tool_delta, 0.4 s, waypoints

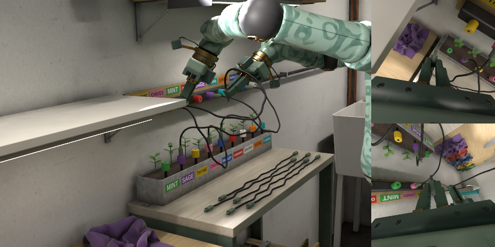R 124 193 1427, -73 58 -36, 47 4 -88, 12. L -18 197 1282, -49 87 -1, 23 14 96, 12. Base. Camera 1362, -1 20 98, 100 4 0

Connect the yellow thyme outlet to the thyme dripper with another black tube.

R563452610502486503488 L543516537487503532488 B500500500
